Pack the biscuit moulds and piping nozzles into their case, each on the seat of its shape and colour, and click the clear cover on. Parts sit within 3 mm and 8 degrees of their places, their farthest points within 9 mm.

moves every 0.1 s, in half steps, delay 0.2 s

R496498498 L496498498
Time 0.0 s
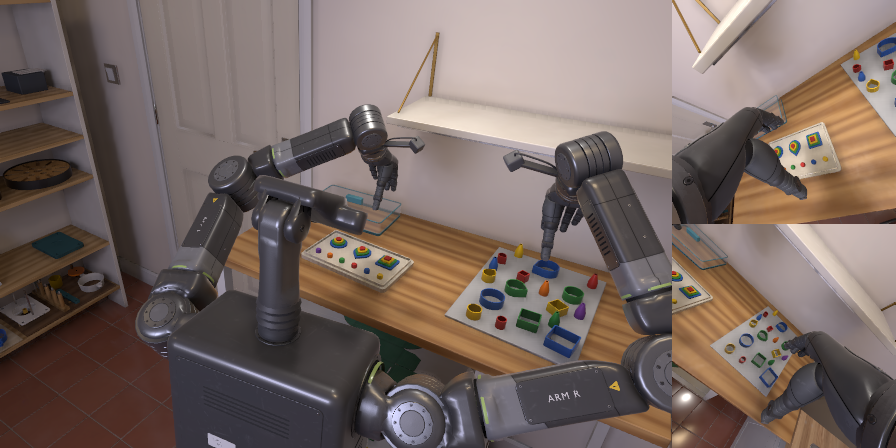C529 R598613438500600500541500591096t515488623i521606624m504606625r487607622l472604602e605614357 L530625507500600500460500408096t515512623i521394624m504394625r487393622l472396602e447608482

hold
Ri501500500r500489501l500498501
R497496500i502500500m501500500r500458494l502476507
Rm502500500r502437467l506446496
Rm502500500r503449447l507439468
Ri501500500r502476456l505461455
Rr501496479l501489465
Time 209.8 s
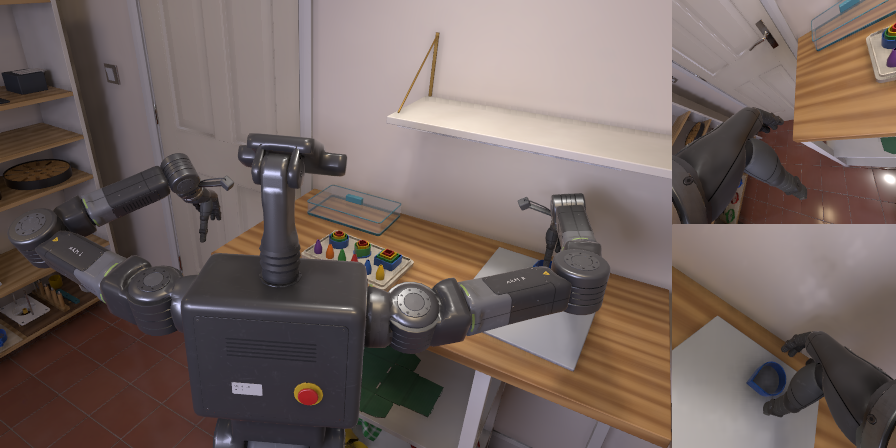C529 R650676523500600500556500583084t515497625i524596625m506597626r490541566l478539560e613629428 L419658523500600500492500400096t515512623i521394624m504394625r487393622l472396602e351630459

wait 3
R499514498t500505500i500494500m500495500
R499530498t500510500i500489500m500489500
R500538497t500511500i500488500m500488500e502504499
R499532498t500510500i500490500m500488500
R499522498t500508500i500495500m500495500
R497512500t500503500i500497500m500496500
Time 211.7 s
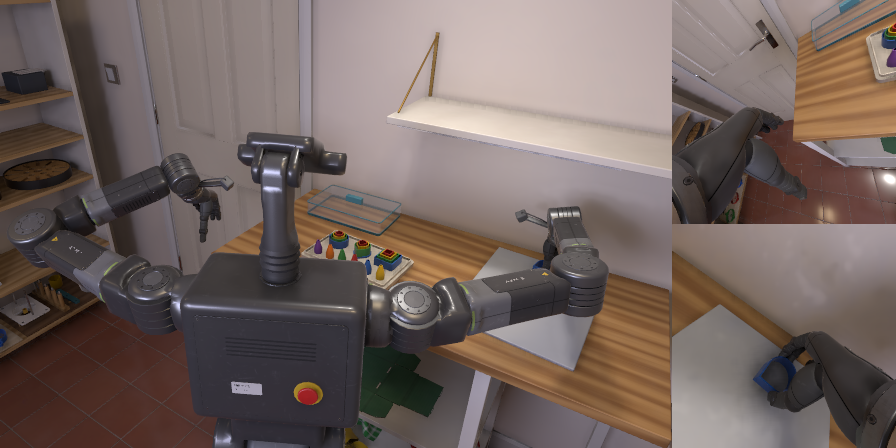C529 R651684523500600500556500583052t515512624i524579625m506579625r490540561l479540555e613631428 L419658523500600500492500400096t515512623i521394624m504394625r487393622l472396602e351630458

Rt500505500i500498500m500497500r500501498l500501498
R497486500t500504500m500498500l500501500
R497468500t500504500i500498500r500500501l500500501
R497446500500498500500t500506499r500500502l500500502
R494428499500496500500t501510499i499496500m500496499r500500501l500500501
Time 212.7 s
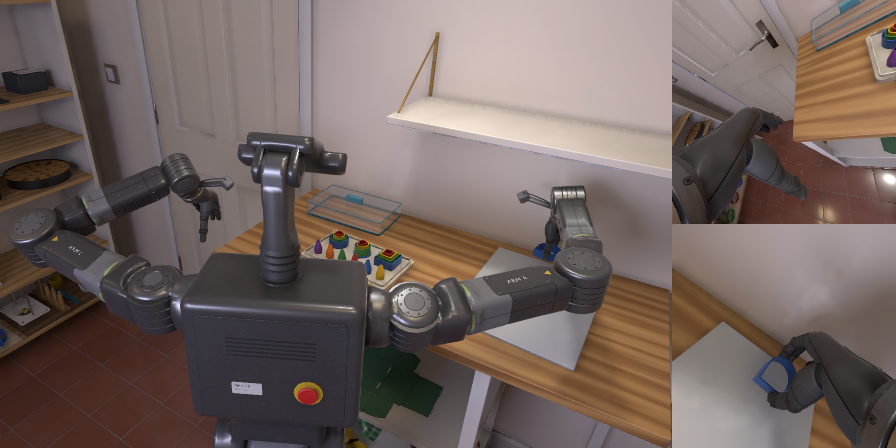C529 R647670523500600500553500585053t515511624i524579626m506579626r490542558l478541553e613628427 L419658523500600500492500400096t515512623i521394624m504394625r487393622l472396602e351630458

R372498518500476500500t500505500i500498500m500498500r500500501l500499501
R362498518500472500500r500499502l500499502
R361498519500472500500t500508500i499497500m500497500
R361498519498470501500t501509500m500496499r499500500
R361498519498468501500t501510499i499495499r500501498l500501499e489480531
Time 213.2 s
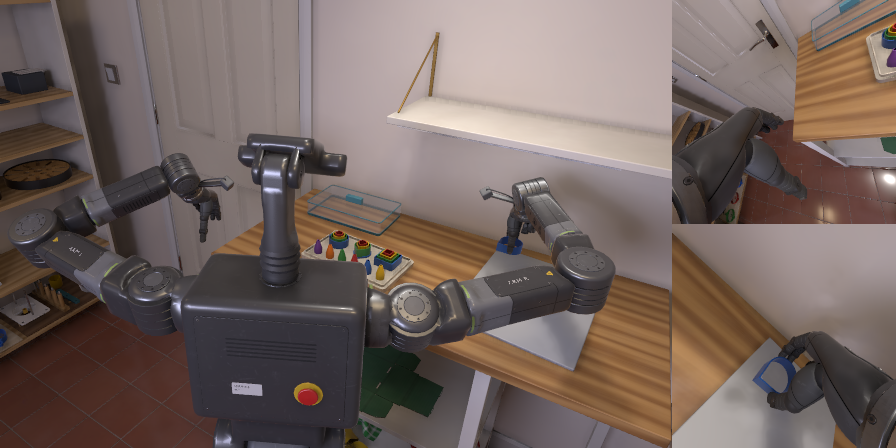C529 R619668527500600501537499593054t515510624i524579626m506579626r490542558l478541553e613627426 L419658523500600500492500400096t515512623i521394624m504394625r487393622l472396602e351630459

R362498518500468500500t501509500m500495499r500501498l500501498
R364498517501468502500t500508499m500496499
R362498518500468503500i500496500
R362498518498468501500t500507499i500497500e473476559
R362498518500470500500t500507500e466472564
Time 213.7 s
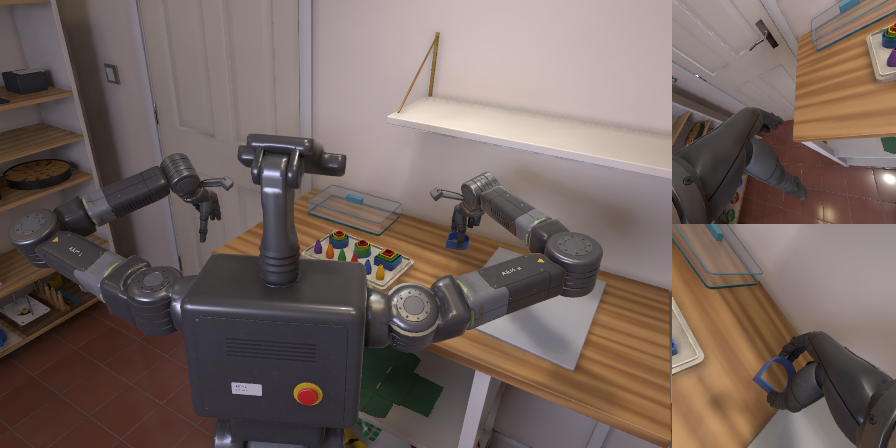C529 R584668532501600500511500599053t515511625i524579625m506579626r490542557l478541552e610623434 L418658523500600500492500400096t515512623i521394624m504394625r487393622l472396602e351630459

R364498517501472502500t500506500l501500501e462474565
R364498517501472502500m500497500r500500501e457482569
R363498520501474502500l501499501e450482572
R374500517500478500500t500508500e446484570
R387500514500482500500m500497499e447486562
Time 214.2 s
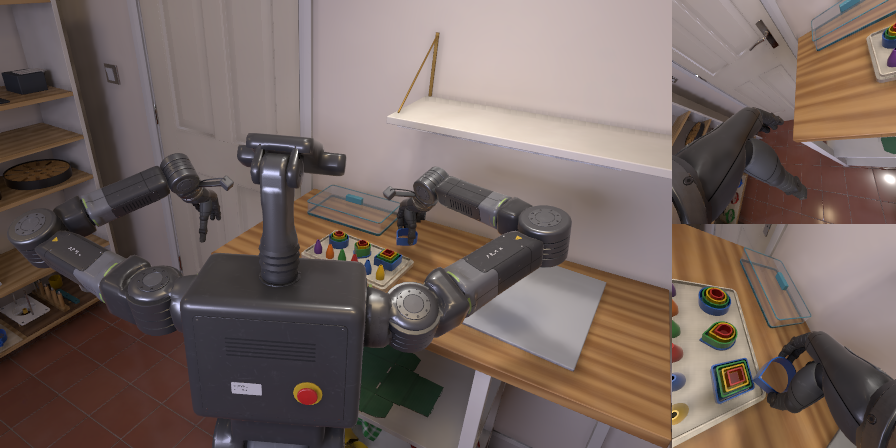C529 R549668537500600500484500599053t515510624i524579625m506579625r490542557l479541552e601617451 L418658523500600500492500400096t515512623i521394624m504394625r487393622l472396602e351630459

R413504509501486502500t500507500e454490548
R444514506501490502500e472498529
R471516502t500508499m500496499e485504517
R490508500t500509499i499496499e493504508
Rt500510499i499495499m500495499r500500499l500501499e500506503
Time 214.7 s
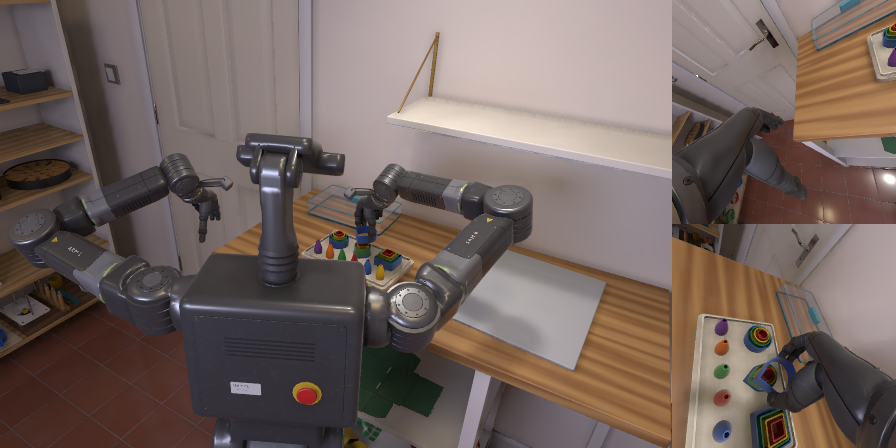C529 R523670541500600500469500595053t515511625i524579625m506579625r490542558l479541553e589614465 L418658523500600500492500400096t515512623i521394624m504394625r487393622l472396602e351630459

Rt500509499r500501498
Rt501508500i500496500m500496499
hold
Rt501507500i500497500
Rt500507500m500497500r500499501
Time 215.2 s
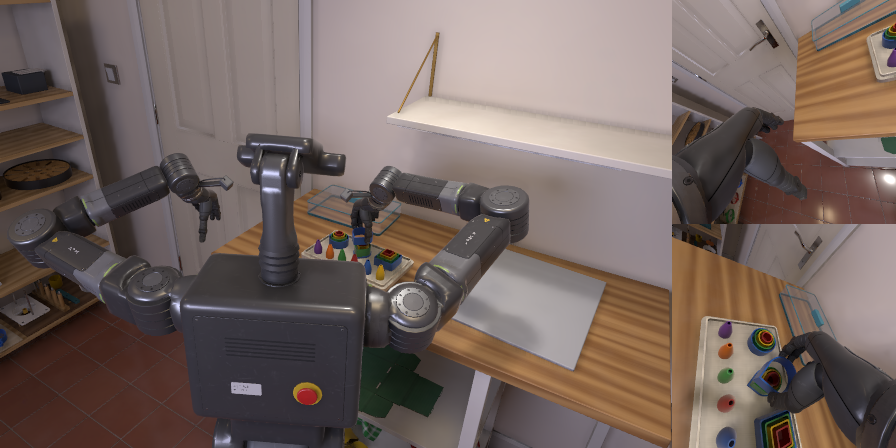C529 R521671541500600500469500595053t515511624i524579625m506579625r490543557l479541552e588615466 L418658523500600500492500400096t515512623i521394624m504394625r487393622l472396602e351630459

Ri499497500l500500501
R503498498t500508500
R505500496i499496500m500496499
Rt500508499
hold
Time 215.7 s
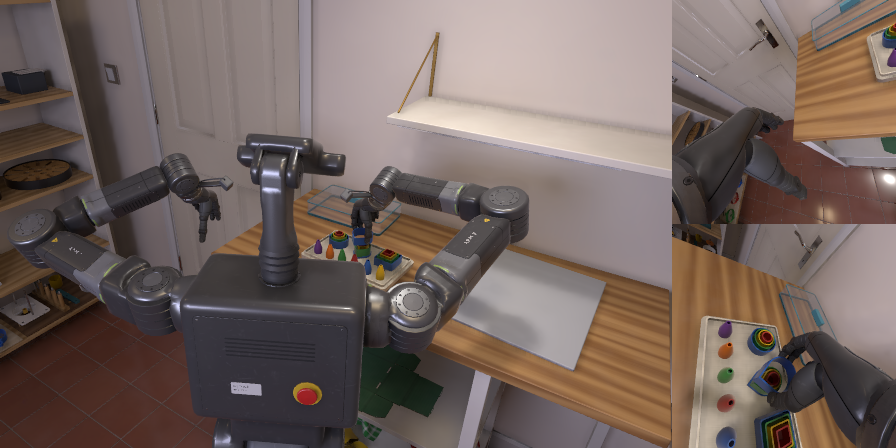C529 R521671541500600500469500595053t515511625i524579625m506579626r490542558l478541552e588615466 L418658523500600500492500400096t515512623i521394624m504394625r487393622l472396602e351630459

Rl500500499
hold
Rt500507500
Rt500506500i500497500m500497500l501500501
Rl501499501
Rr500500501
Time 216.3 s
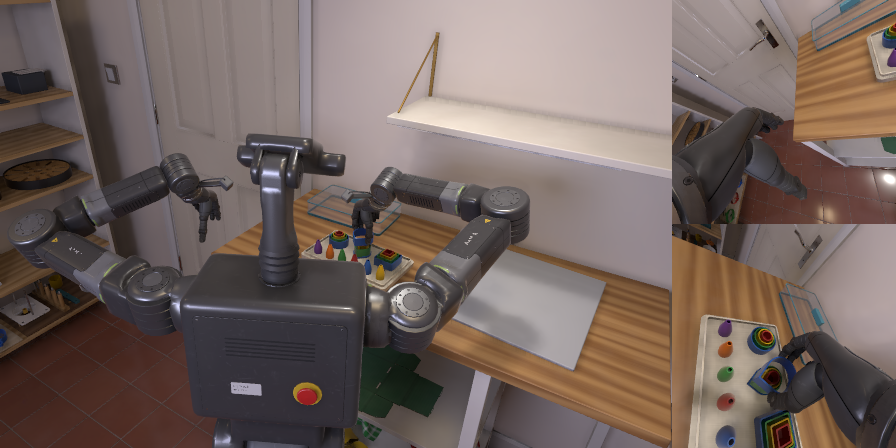C529 R522672541500600500469500595053t515511624i524579626m506579625r490542558l478541552e589616466 L418658523500600500492500400096t515512623i521394624m504394625r487393622l472396602e351630459

hold
Rt500506500l500500501
hold
Rt500505500r499500501
R502506499500498500500
R503524500502494499500t500507499
R503540500502494499500
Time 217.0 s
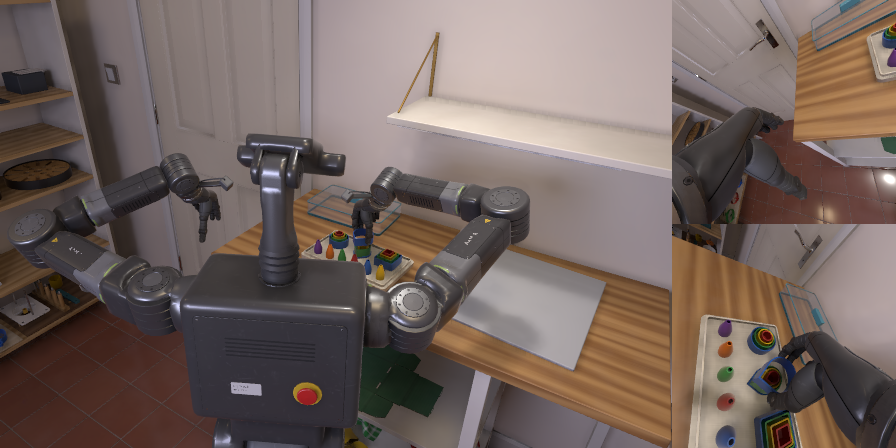C529 R522672541500600500469500595054t515510625i524579626m506579626r490542559l478541554e589616466 L418658523500600500492500400096t515512623i521394624m504394625r487393622l472396602e351630459

R502544499t500508500m500497499r500500499
R502538499t500506500
R500526497501500502500t500504500i499498499m500498499r501500500e500508503
R500516497r500500501l501500501
Rt500507500i499497500m500497500
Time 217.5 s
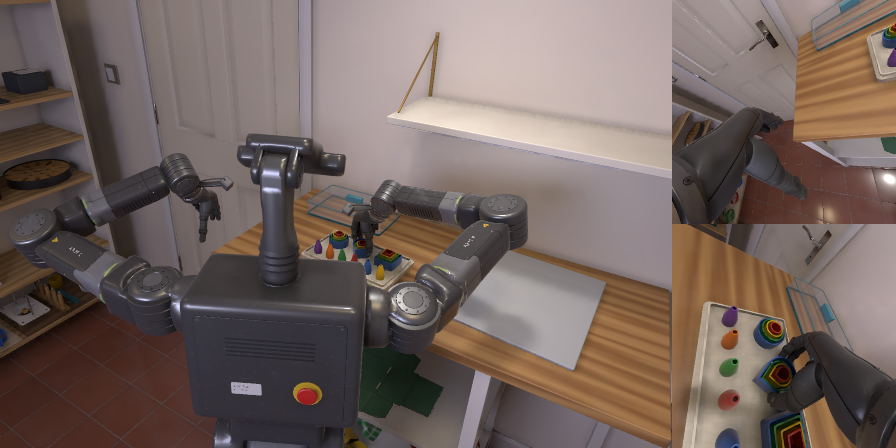C529 R522681542500600501466500594053t515510624i524579626m506579626r490542559l478541554e589620467 L418658523500600500492500400096t515512623i521394624m504394625r487393622l472396602e351630459

Rt501511500i500495500m500495500
Rt501514499i500494500m500494499r500500498l500500498
Rt501512499r500501497
Rt500509499i499495499m500495498
Rt500507499i499496499m500496499r500501498l500501499
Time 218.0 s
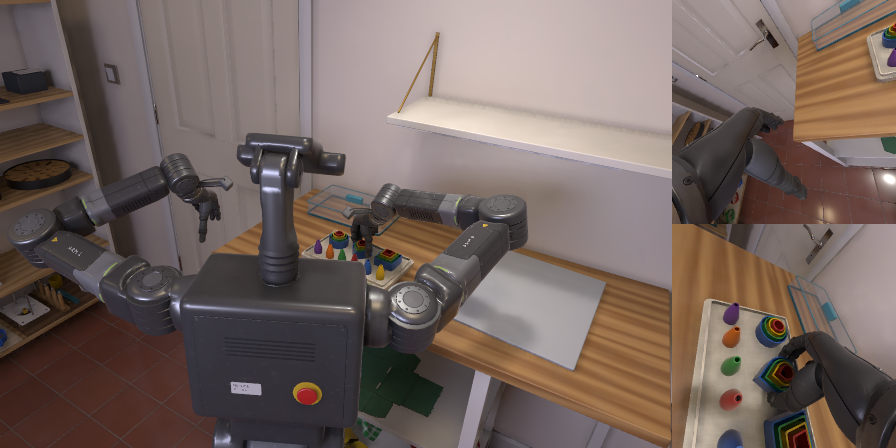C529 R522683542500600501466499594053t515511625i524579626m506579626r490542559l479541553e589620467 L418658523500600500492500400096t515512623i521394624m504394625r487393622l472396602e350630458

Rt500506500i499497500m501497500
Rt500507500m501497500r500500501
Rt501510500i499496500m500496499r500500501
Rt501512499i499495499m500495498r499500500
Rt500510499m500496499r500500499
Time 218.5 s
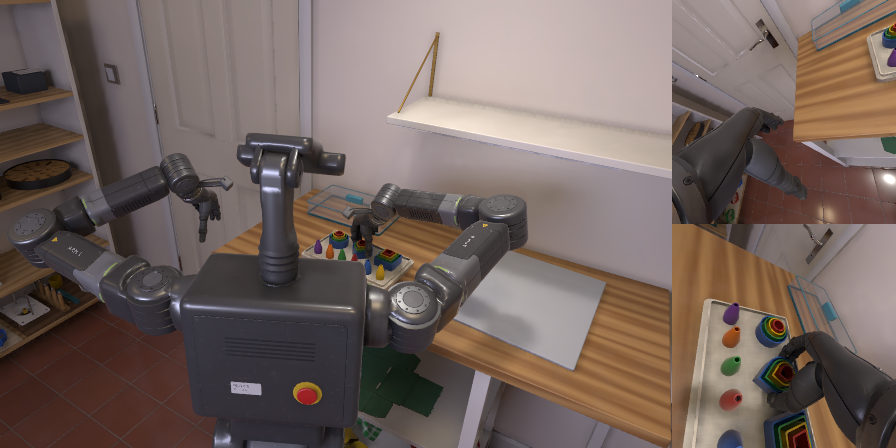C529 R522683542500600501466499594054t515510624i524579626m506579626r490543557l478542552e589620467 L418658523500600500492500400096t515512623i521394624m504394625r487393622l472396602e351630458

Rt500503500i500498500m500498500
R502496499t500499500i500501500m500500501r501500500
Rt500498500m500501500
Rt500498500i500502500m500502500
Rt500498500i500503500m500503500
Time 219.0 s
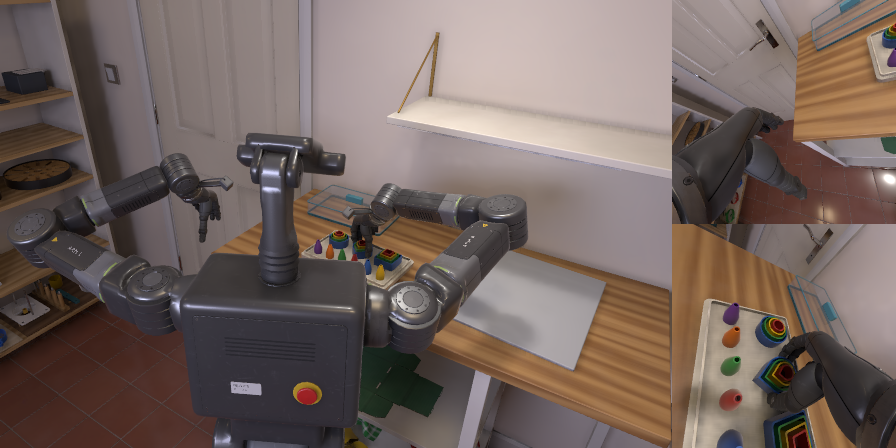C529 R522683542500600501466499594056t515509624i524580625m506580626r490543557l478542552e589620467 L418658523500600500492500400096t515512623i521394624m504394625r487393622l472396602e351630458

Rt500495500i500506500m500506500r499500501l500500501
R500488497t500490500i500512500m500512500r499500503
R500476497t500489500i500513500m500513500r499500504l501497503
R500460497t500494500r500498506l500499503
R502448499l500499502
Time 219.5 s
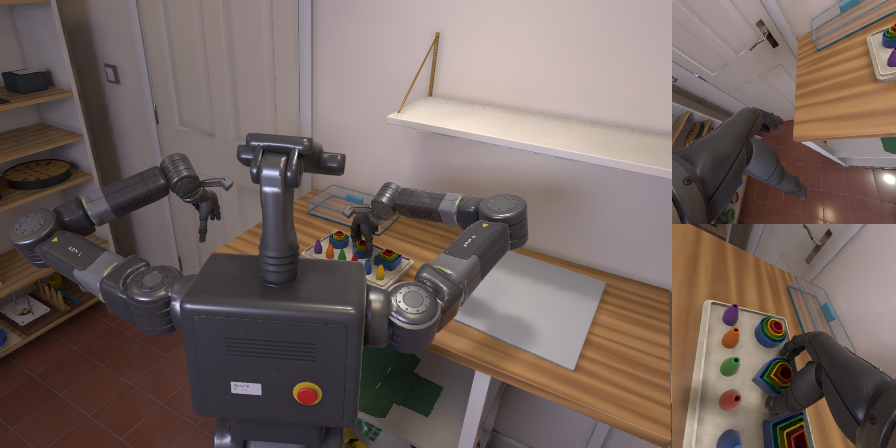C529 R522681542500600501466499594074t515501625i524590626m506590626r490543559l478542553e589620467 L418658523500600500492500400096t515512623i521394624m504394625r487393622l472396602e351630458

R502432499m500501499r500498503l500500502
R502422499r500500502e494464492
R500432497r500500502
R500450497497500500500l500500502
R499472498
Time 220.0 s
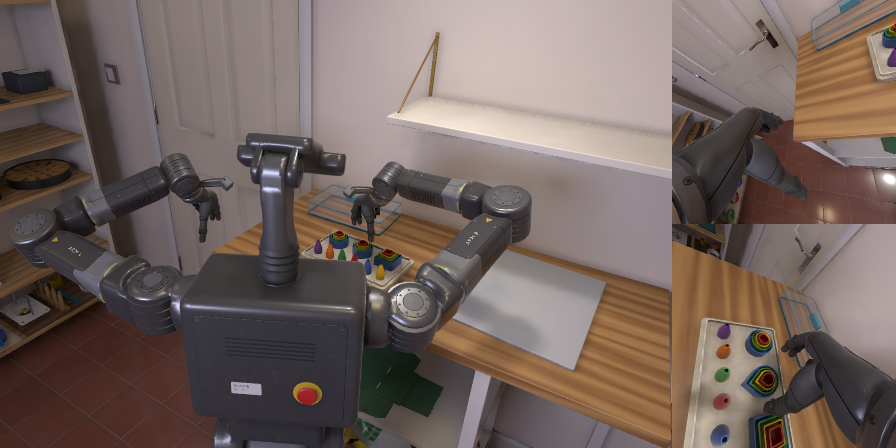C529 R522668542500600501466499594084t515497625i524596625m506596625r490540565l478540556e589614465 L418658523500600500492500400096t515512623i521394624m504394625r487393622l472396602e351630458

hold
R500498497l501500501
hold
hold
Rl500499501 B501502500
B505510499
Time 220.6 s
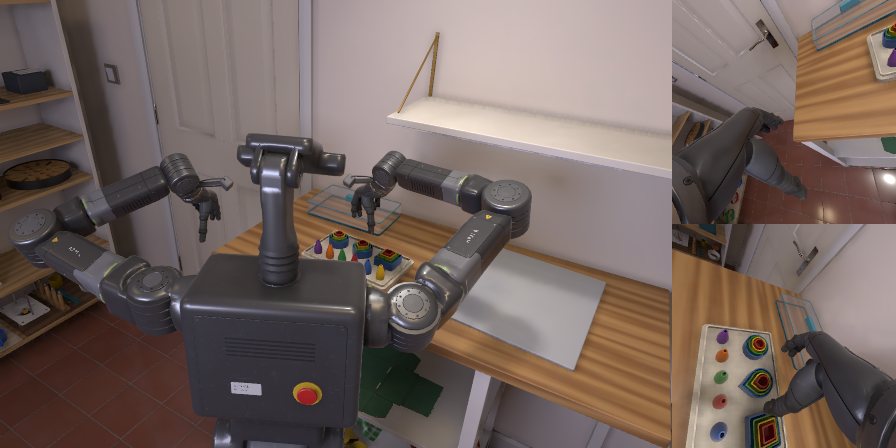C529 R522662542500600500466500594084t515497625i524596625m506596625r490540566l479540559e588612465 L418658523500600500492500400096t515512623i521394624m504394625r487393622l472396602e351630459

Rl500500501 B510522497
B516534496
B521544495
B525552494
B527557493
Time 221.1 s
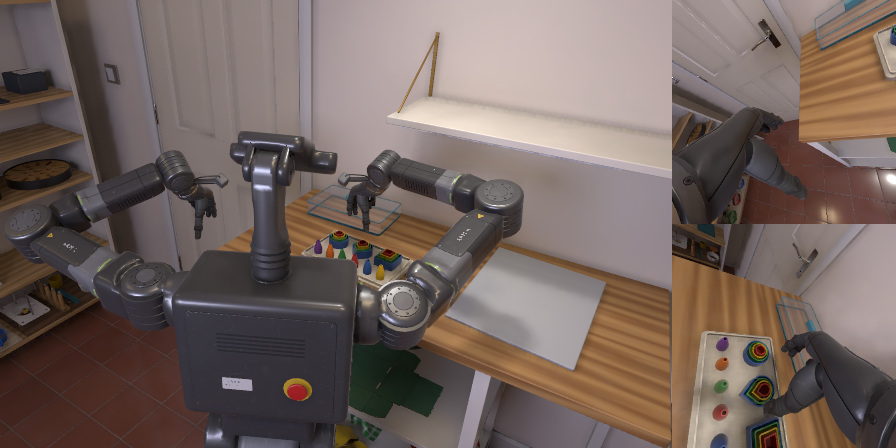C529 R517662545499600500466500594084t515497625i524596625m506596625r490540566l478539560e581612468 L413658527500600500491500400096t515512623i521394624m504394625r487393622l472396602e343630464

B528558493
B528558493
B526553494
B523547494
B518538495
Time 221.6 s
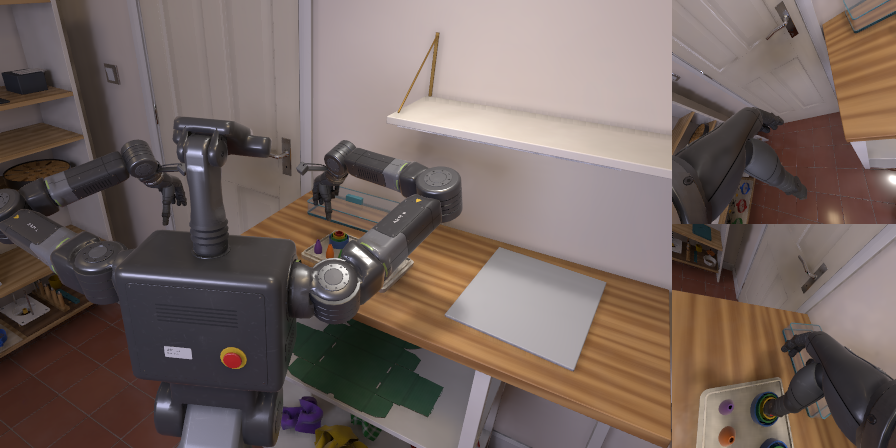C529 R490662561500600500469500595084t515497625i524596625m506596625r490540566l478539560e554612482 L386658546500600500489500401096t515512623i521394624m504394625r487393622l472396602e317630484

B513527497
B507515499
hold
hold
hold
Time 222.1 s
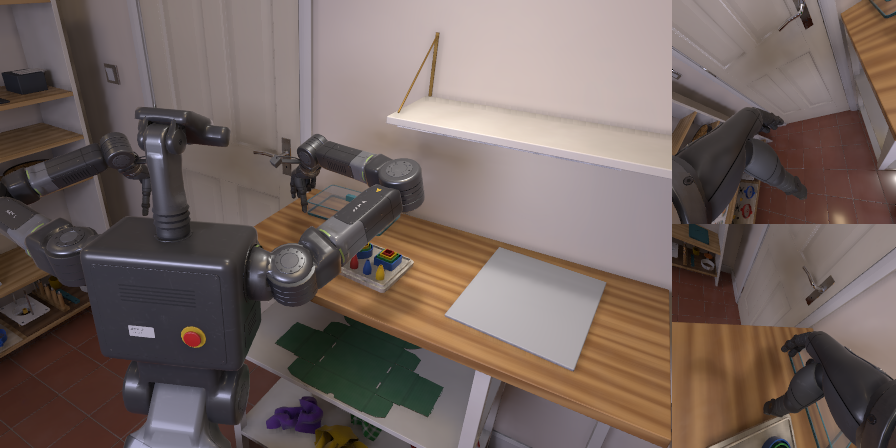C529 R475662572500600500470501595084t515497625i524596625m506596625r490540566l478539560e539612491 L371658558500600500488500401096t515512623i521394624m504394625r487393622l472396602e301630496

hold
hold
hold
hold
hold
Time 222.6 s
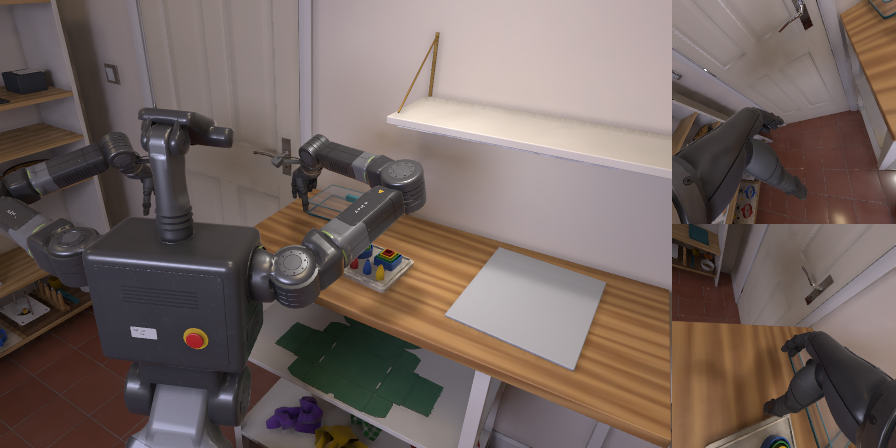C529 R476662571500600500470500595084t515497625i524596625m506596625r490540566l478539560e538612491 L372658557500600500488500401096t515512623i521394624m504394625r487393622l472396602e301630496

hold
hold
R516500511500506500500t500502500i500498500m500497500
R532500525500514500500t500507500i500492500m500492500
R554502544500526500500t500511500i500488500m500487500
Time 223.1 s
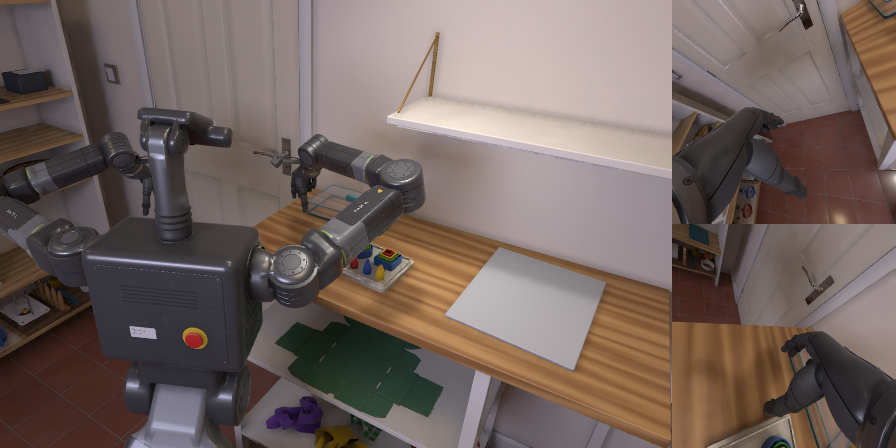C529 R476662571500600500470500595084t515497625i524596625m506596625r490540566l478539560e538612491 L371658557500600500488500401096t515512623i521394624m504394625r487393622l472396602e301630496

R571504556500536500500t500511500i500488500m500488500
R587506569500550500500t500511500i500488500m500488500
R594506576502558499500t500510500i500495500m500495500e472498526
R597506579502564499500t500503500i500495500m500495500e461498535
R597506579502564499500t500502500i500497500e450502544
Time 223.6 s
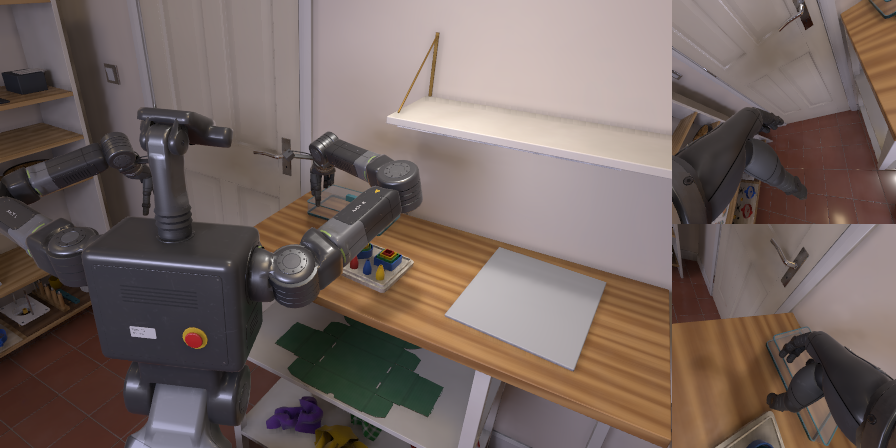C529 R490663583500600499496501600056t515510625i524581626m506581625r490540566l478539560e536613494 L371658557500600500488500401096t515512623i521394624m504394625r487393622l472396602e301630496

R589510573502556499500t500499500i500499500m501500500
R576512562502544499500t500505500i499497500m500498500r500500499l501500499
R558512546502530499500t500502500i500499500m500499500r500499500
R542510531502518499500t500504500i500497500m500498500r500500499
R522502516502508499500t500501500i500501500m500500501r500500501
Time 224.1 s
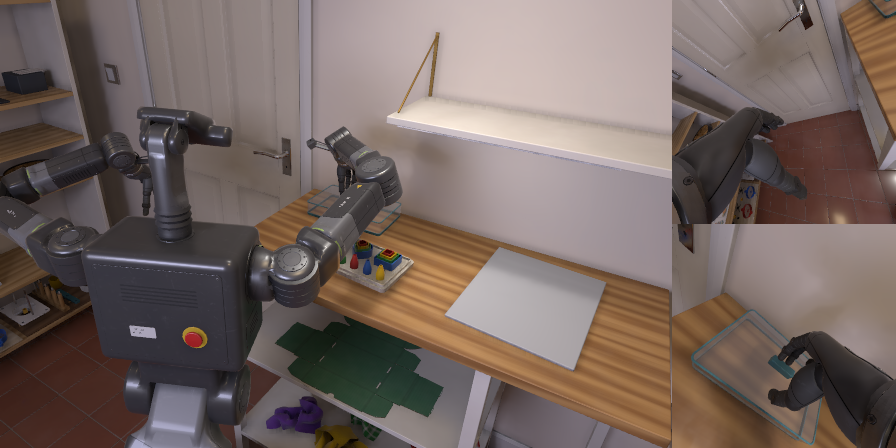C529 R513666603499600499544501590046t515515625i524577626m506577625r490540566l479539560e525615504 L371658557500600500488500401096t515512623i521394624m504394625r487393622l472396602e301630496

Rl500500501
R499498498i500501500
hold
hold
Rt500499500r500500499
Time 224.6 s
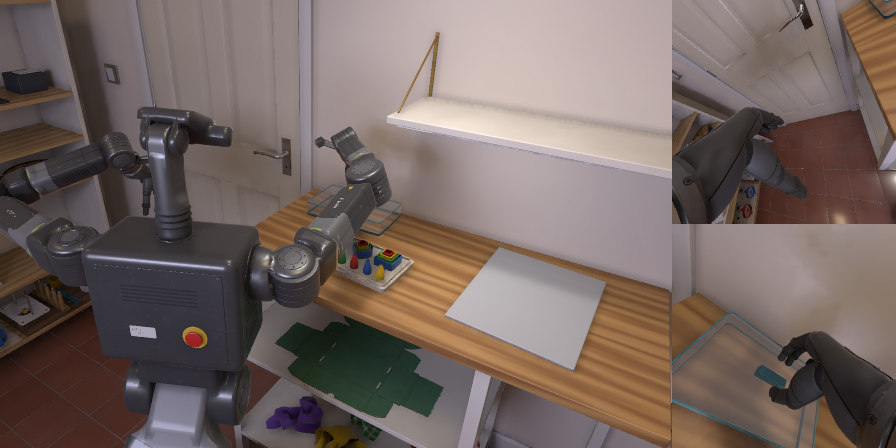C529 R518667607500600500551500586042t515518625i524576626m506576626r490540567l479539560e521618508 L371658557500600500488500401096t515512623i521394624m504394625r487393622l472396602e301630496

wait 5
R503514498t500506500i500494500m500493500
R503530498500502500500t500512500i500488500m500488500
R502538496t500512500i500487500m500487499
R500530497t500512500i500487500m500487499
R500522497t500505500i500494500m500494500
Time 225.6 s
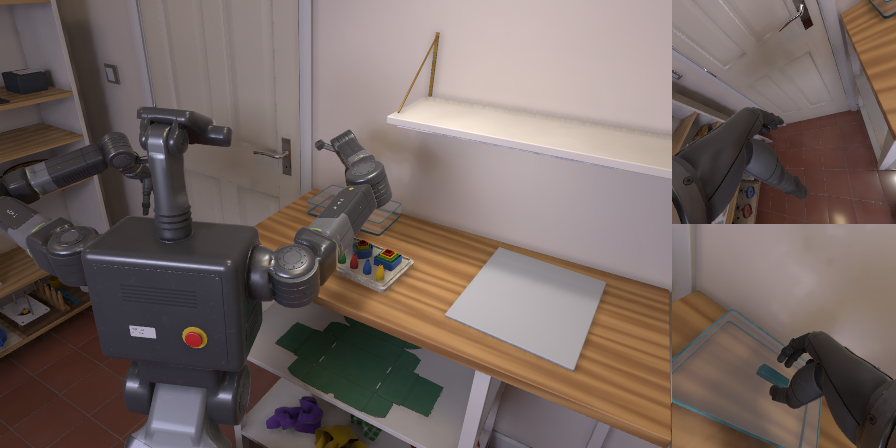C529 R518670607500600500551500586032t515523625i524570626m506570626r490540566l479539560e521620508 L371658557500600500488500401096t515512623i521394624m504394625r487393622l472396602e301630496

R500512497t500505500i500498500m500500499
Rt501509497i499495498m500496498l500500499
R500506497500500500500t502523491i498487495m499489495r500500497l500500497
Rt504534484i497481492m499482492
Rt505535483i496480492r500500497l501500497
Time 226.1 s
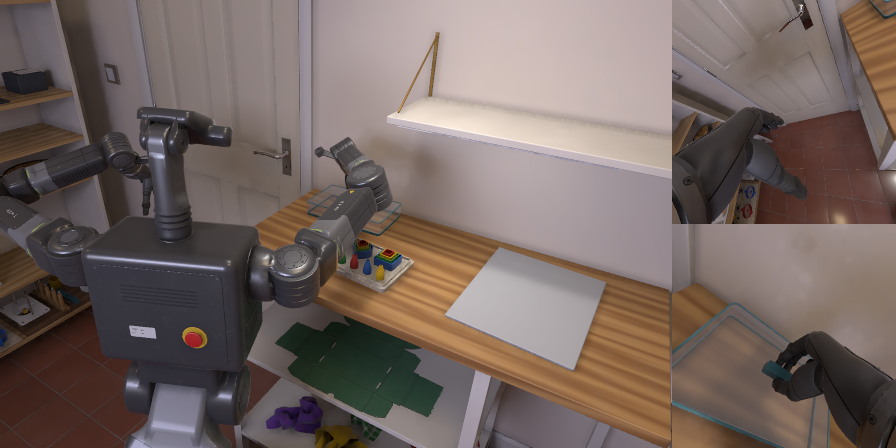C529 R518675607500600500552500586014t515532625i524561626m506562625r490540566l479539560e522622508 L371658557500600500488500401096t515512623i521394624m504394625r487393622l472396602e301630496

Rt505537481i496480492m499482491r500500497l501501497
hold
Rt505535482i497481492m498483492r500500497l500500498
Rt504533483i496482492m498484492r500500497l500500498
Rt504531485i496483493m499485493l500500498
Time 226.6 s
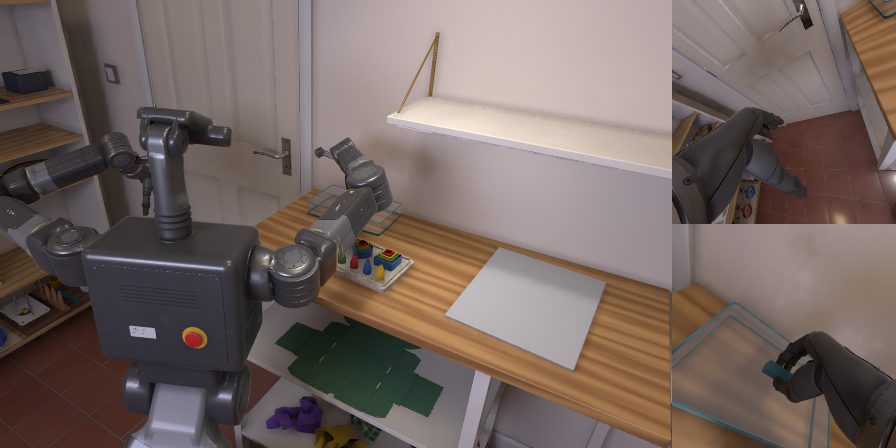C529 R518675607500600500552500585011t515533624i524560626m507560625r490540561l479540555e522622508 L371658557500600500488500401096t515512623i521394624m504394625r487393622l472396602e301630496

Rt505530486r500501498l500501498
Rt505532485r500501498l500501498
R504490495t505534484i498482492m500484492
R502472493r500501499l500501499
R502452480e512468486
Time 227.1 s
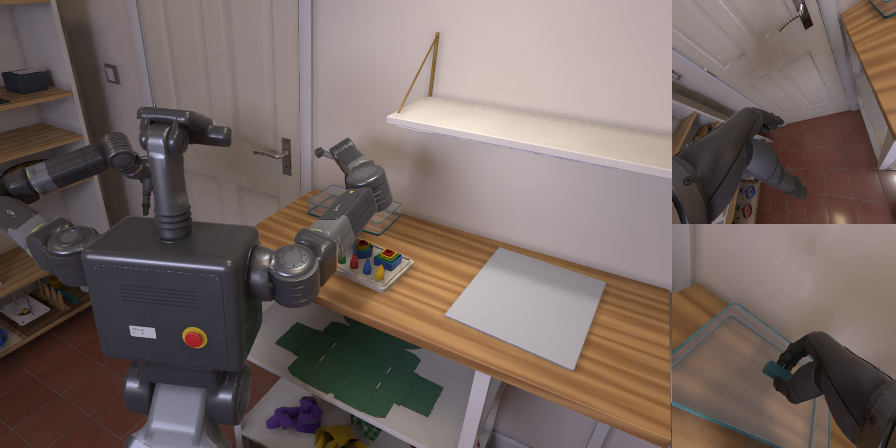C529 R518675607500600500552500586012t514533624i523560625m506560625r490541557l478541552e522622508 L371658557500600500488500401096t515512623i521394624m504394625r487393622l472396602e301630496

R500438457i497483493r499501499
R501436433500502500500t505533485m498484493r499501499
R501434416500504500500
R500448402500504500500
R500470389500504500500t504531486m498485493r500501500e564470423
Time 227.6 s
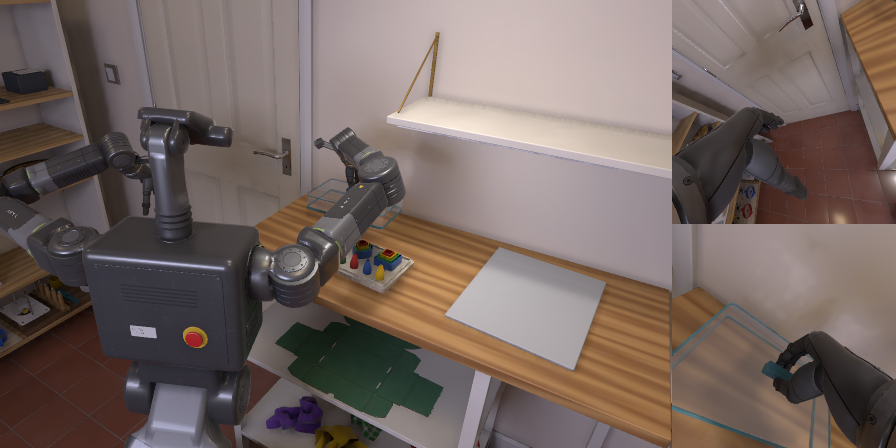C529 R518664598500600500552500585012t515533624i523560625m508560625r490542556l478542551e528614502 L371658557500600500488500401096t515512623i521394624m504394625r487393622l472396602e301630496

R500488376498506501500i498484494e567480413
R499496364498506501500t504530487e566492409
R499494359498506501500i497485494e562502407
R498496357498506501500t504529488m498486493e556512406
R498496367498506501500t504528488i497486494e548518412
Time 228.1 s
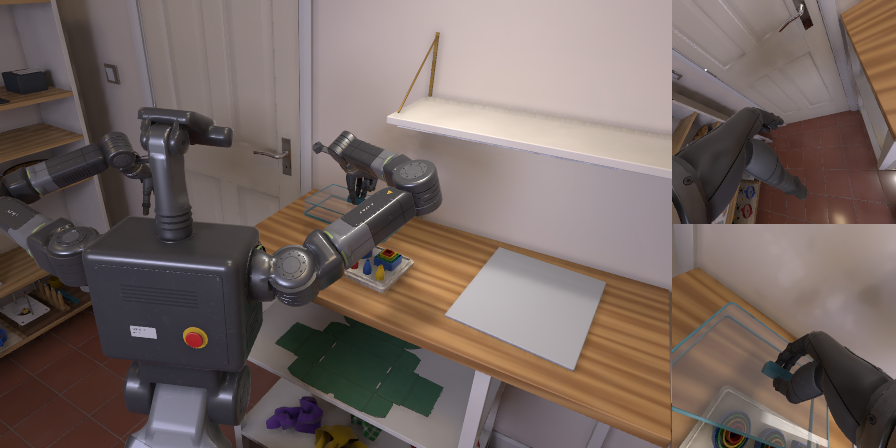C529 R518659568500600501556499583012t515533624i525559625m508560625r490543556l478542551e545608481 L371658557500600500488500401096t515512623i521394624m504394625r487393622l472396602e301630496

R499498382e538522422
R500504409497502500500e527522441
R500516434e519524460
R498528461t504530487i496485494e513520477
R499536483e507516492
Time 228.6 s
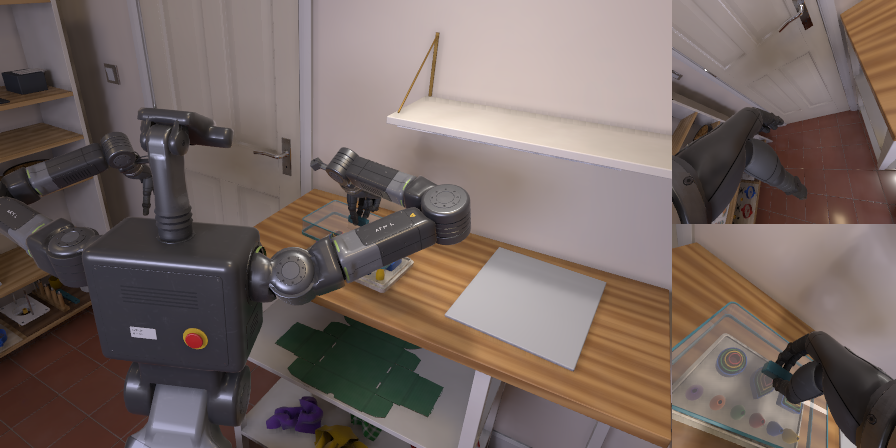C529 R518660539500600501559500581012t516533624i525560625m508560625r490543556l478542551e556613460 L372658557500600500488500401096t515512623i521394624m504394625r487393622l472396602e301630496

R499532496e503510500
hold
R499502498t504531486i498484493m498485492
hold
hold
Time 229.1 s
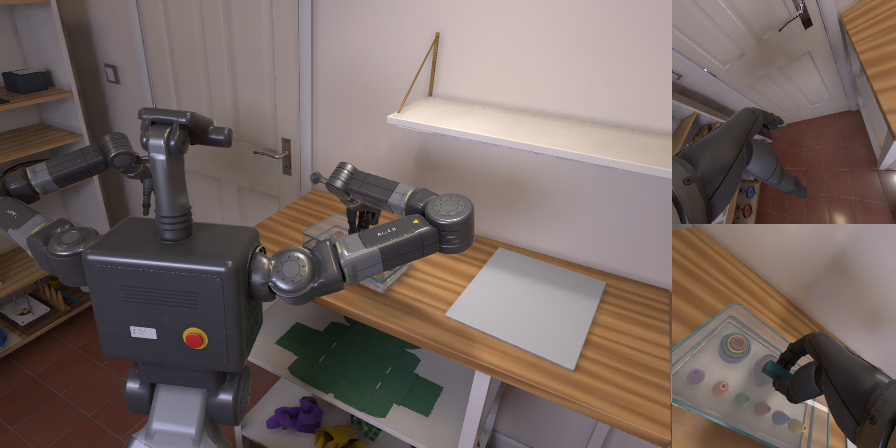C529 R518667536500600500559500581012t516533624i523560625m507560625r490543556l478542551e558616458 L372658557500600500488500401096t515512623i521394624m504394625r487393622l472396602e301630496

hold
Rt504532485i497483493
hold
hold
R498494501
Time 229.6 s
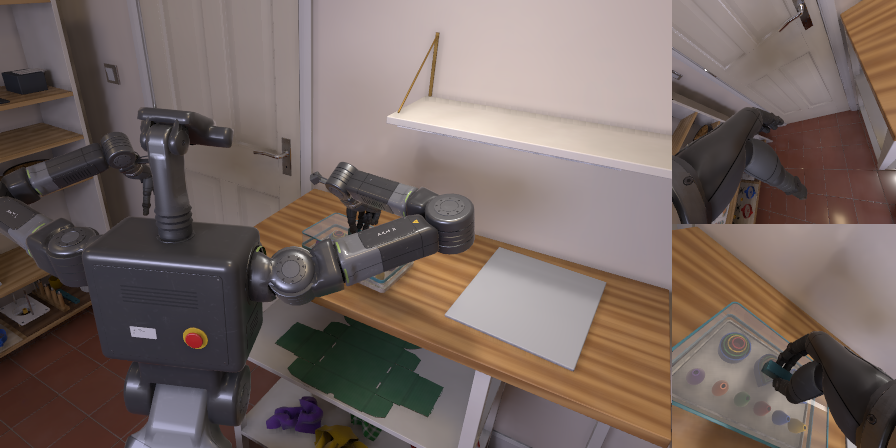C529 R518667535500600500559500581012t516533624i524560625m507560625r490543556l478542551e558616457 L372658557500600500488500401096t515512623i521394624m504394625r487393622l472396602e301630496

hold
hold
hold
hold
hold
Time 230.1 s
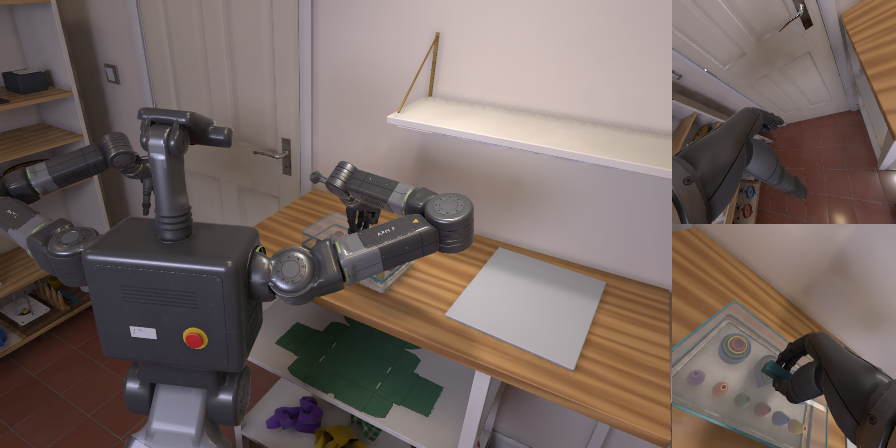C529 R518667536500600500559500581012t516533624i525560625m507560625r490543556l478542551e558616458 L372658557500600500488500401096t515512623i521394624m504394625r487393622l472396602e301630496

hold
R500508500500500497500
R500516500499500496500
R500518500498500497500
R500512500
R500510497
